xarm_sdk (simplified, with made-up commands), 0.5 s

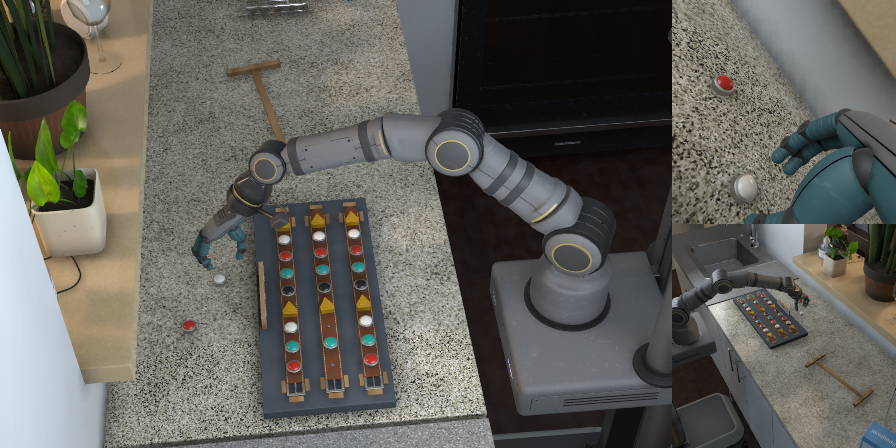R 656 -112 56, -1 0 -100, 97 23 -1, 43, tips 13 11 104, 20 67 105, 6 67 105. Base. Camera 512 1194 1481, -3 -69 -72, -100 7 -3
arm.set_servo_cartesian([656.4, -112.2, 55.9, -179.7, -0.3, 103.0])
arm.set_gripper_position(452)
arm.move_thumb(12.8, 11.4, 104.1)
arm.move_index(20.4, 66.6, 104.9)
arm.move_middle(5.7, 67.1, 105.3)
base.move(0.0, 0.0, 0.0)

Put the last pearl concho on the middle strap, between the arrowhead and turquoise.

arm.set_servo_cartesian([667.6, -105.9, 33.9, -180.0, -0.1, 101.2])
arm.set_gripper_position(454)
arm.move_thumb(12.9, 11.2, 104.1)
arm.move_index(20.3, 66.2, 104.9)
arm.move_middle(4.9, 67.5, 105.3)
